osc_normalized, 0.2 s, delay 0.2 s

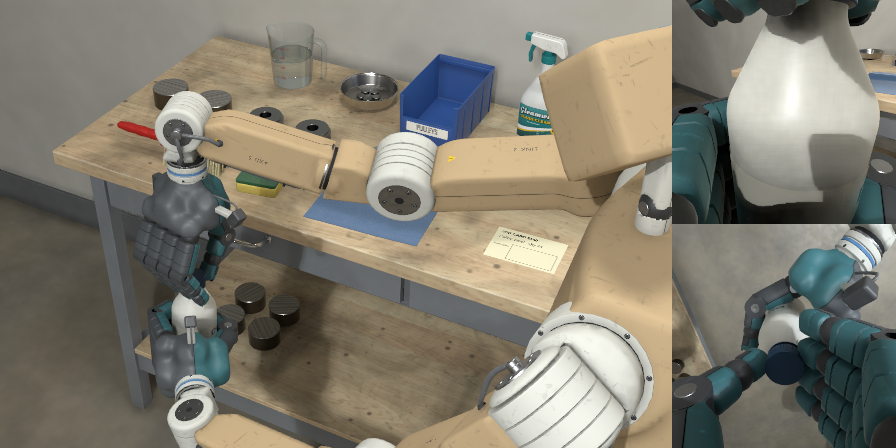R 690 -33 253, -2 10 -99, 22 97 9, 27, tips 0 -28 180, 43 24 183, 14 24 183, -14 24 183, -43 24 183. L 729 -54 126, 62 -78 -8, -79 -61 -4, 7, tips 0 33 183, 43 1 169, 14 1 169, -14 1 169, -43 1 169. Camera -81 918 1244, 38 -71 -60, -88 -47 -1

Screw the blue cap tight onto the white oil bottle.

[0.007, 0.001, -0.002, 0.018, -0.030, 0.171, 0.85, 0.000, 0.000, 0.000, 0.000, 0.000, 0.000, 0.000, 0.000, 0.000, 0.000, 0.000, 0.000, 0.000, 0.000, 0.000, -0.008, 0.001, 0.004, 0.001, 0.003, -0.011, 1.00, 0.000, 0.000, 0.000, 0.000, 0.000, 0.000, 0.000, 0.000, 0.000, 0.000, 0.000, 0.000, 0.000, 0.000, 0.000]
